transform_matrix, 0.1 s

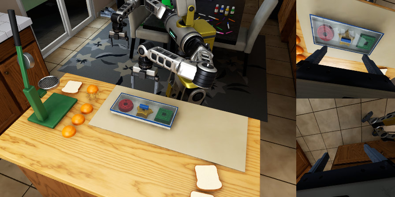R 380 -320 1022, 0 0 -100, -84 54 0, 110. L 364 275 1116, 10 13 -99, -79 61 0, 110. Base. Camera 579 1074 1843, -20 -69 -69, -96 29 -1
right matrix: -0.542 -0.840 0.002 0.380 -0.840 0.542 0.000 -0.320 -0.001 -0.002 -1.000 1.022; gripper: 0.110
left matrix: -0.602 -0.793 0.096 0.364 -0.782 0.609 0.129 0.275 -0.161 0.002 -0.987 1.116; gripper: 0.110
base: 0.000 0.000 0.000

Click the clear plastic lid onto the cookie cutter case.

done
